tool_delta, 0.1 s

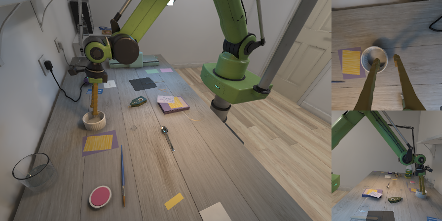R -288 428 525, -19 98 -10, -45 0 89, 42. Camera 490, 5 62 78, 100 -8 0

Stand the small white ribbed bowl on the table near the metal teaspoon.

R499500521500500500500
